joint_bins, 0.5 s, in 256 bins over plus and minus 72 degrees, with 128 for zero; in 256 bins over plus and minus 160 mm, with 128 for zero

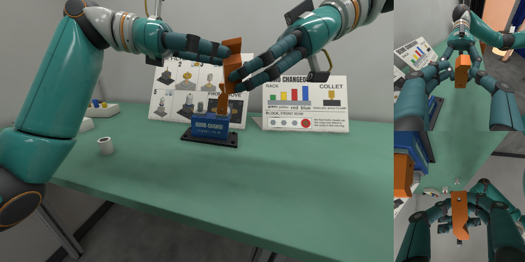R joints 72 17 -28 71 98 -89 -148, 456 113 196, -35 76 -55, -91 -42 0, 22, tips 0 -20 145, 12 19 146, -12 19 146. L joints 29 21 20 122 85 -85 58, 445 148 238, 41 -89 -19, -91 -41 -1, 37, tips 0 28 145, 12 -26 147, -12 -27 147. Torso joints 480. Base. Head 30 26. Camera 188 46 216, 78 45 -43, 50 -87 0

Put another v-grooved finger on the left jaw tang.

128 128 128 128 128 128 128 14 128 128 128 128 128 128 128 128 128 129 127 126 128 126 129 128 44 128 123 128 128 134 128 128 134 128 128 128 128 128 128 128
